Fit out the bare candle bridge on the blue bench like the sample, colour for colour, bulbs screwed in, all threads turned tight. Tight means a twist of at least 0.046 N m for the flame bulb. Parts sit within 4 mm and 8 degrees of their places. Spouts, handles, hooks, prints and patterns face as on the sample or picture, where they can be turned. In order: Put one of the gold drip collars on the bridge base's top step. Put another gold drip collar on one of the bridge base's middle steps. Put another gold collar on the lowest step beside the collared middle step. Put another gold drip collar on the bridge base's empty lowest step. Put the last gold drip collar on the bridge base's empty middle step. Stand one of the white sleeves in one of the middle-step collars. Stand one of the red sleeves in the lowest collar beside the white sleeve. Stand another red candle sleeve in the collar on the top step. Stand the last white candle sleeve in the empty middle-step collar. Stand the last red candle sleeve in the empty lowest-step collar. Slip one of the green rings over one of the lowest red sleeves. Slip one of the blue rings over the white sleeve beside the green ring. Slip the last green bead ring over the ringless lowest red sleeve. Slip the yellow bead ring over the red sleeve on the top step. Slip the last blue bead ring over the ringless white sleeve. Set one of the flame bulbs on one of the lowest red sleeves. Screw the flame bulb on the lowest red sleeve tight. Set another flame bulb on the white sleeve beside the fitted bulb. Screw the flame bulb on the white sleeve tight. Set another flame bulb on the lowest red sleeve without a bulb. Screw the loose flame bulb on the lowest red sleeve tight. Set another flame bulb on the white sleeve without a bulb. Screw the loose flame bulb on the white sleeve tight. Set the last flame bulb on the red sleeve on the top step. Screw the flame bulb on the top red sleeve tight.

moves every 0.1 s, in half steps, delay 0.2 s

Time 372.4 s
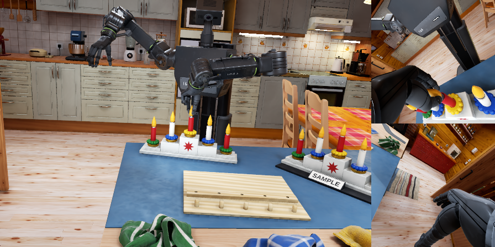C515 R415535591500600500457500410081t513490603i518589604m503590605r489590602l476588586e416485687 L510573561499600504530504405010t513473604i520451605m505449605r491464547l482465543e584521558

L498498502498494500500t500492498m500506498
L496496502498488500500t500497499i499502499m500502499
L496496502496476498500t500501500i500499500m500499500e514486505
L496496502494464499500i500499500m500498500
L496496502492442495500t499501500i500498500m500498500
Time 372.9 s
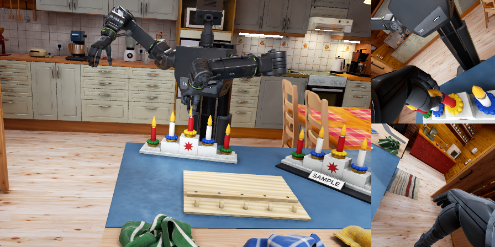C515 R415535591500600500457500410081t513490603i518589604m503590605r489590602l476588586e416485687 L510573561499600504531504405011t514473604i520451605m505449605r491464547l482465543e584521558

L498498502487418491500t499502500i500498500m500497500e552470518
L498498502485390487500t499505500i500494500m500494500r500500501l500500501
L498498502485368483500t499508500i500490499m500493500r500500503l500501503e549432532
L498498502486354481500t499506500i500492499m500494500r500501503
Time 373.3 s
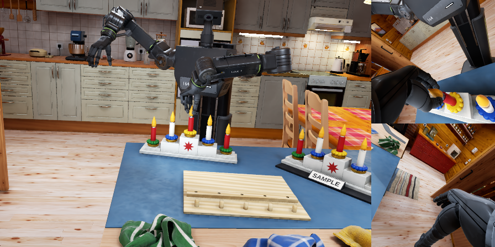C515 R415535590500600500457500410081t513490603i518589604m503590605r489590602l476588586e416485687 L509573561502600499555499417016t514476604i520448606m505447605r491464547l482465543e589518559

L498498500492348479500t499503500i500496500r500502505l501502505e507422530
L498496500496344478500r500500503l500500503e488438521
L498498496502342478500r500500503e469452511
L499498494506340477500r500500503l500500501
